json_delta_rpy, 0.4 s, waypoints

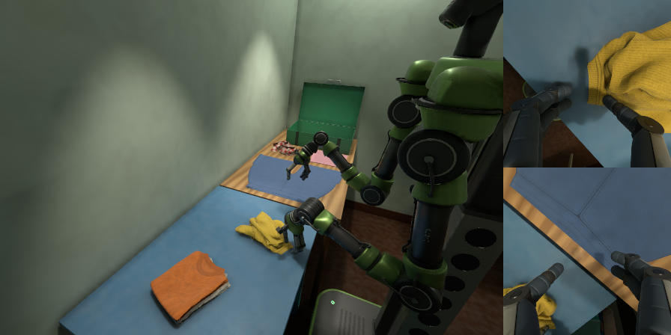R 478 -270 138, 17 0 -98, -70 -71 -12, 69, tips 0 -43 145, 12 43 147, -12 43 147. L 383 102 30, 0 0 -100, 80 -60 0, 44, tips 0 31 146, 12 -30 147, -12 -30 147. Base. Camera 246 808 742, 37 -81 -46, -90 -43 2

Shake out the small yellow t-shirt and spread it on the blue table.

{"right": {"position": {"x": 0.1, "y": 0.0, "z": -0.2}, "thumb": {"thumb_x": 0.0, "thumb_y": -0.3, "thumb_z": 0.3}, "index": {"index_x": 0.0, "index_y": 0.9, "index_z": -0.1}, "middle": {"middle_x": 0.0, "middle_y": 0.9, "middle_z": -0.1}}, "left": {"position": {"x": 0.2, "y": 0.0, "z": -5.3}, "rotation": {"roll": 0.1, "pitch": 0.4, "yaw": -0.8}, "thumb": {"thumb_x": 0.0, "thumb_y": -0.3, "thumb_z": -0.8}, "index": {"index_x": 0.0, "index_y": 0.2, "index_z": 0.1}, "middle": {"middle_x": 0.0, "middle_y": 0.2, "middle_z": 0.1}}, "base": {"forward": 0.3, "left": 0.0, "turn_left": 0.0}}
